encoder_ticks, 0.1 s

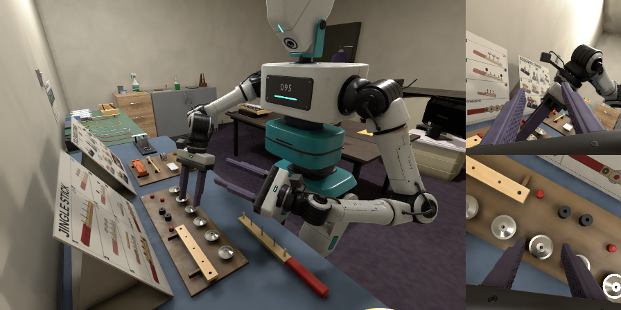R joints 59 29 -69 106 -128 90 48, 489 -78 840, 29 11 -95, 35 -94 0, 58. L joints -10 29 -13 119 -60 35 -57, 425 53 982, 49 -85 19, -79 -34 50, 58. Torso joints 347. Base. Camera 716 539 1283, -50 -76 -40, -83 56 -1
2724,2381,1263,3257,592,3067,2593,58,1936,2373,1902,3399,1369,2451,1398,58,347,0,0,2048

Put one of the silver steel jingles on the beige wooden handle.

2708,2378,1251,3247,572,3047,2593,58,1936,2372,1902,3399,1369,2451,1398,58,346,0,0,2048
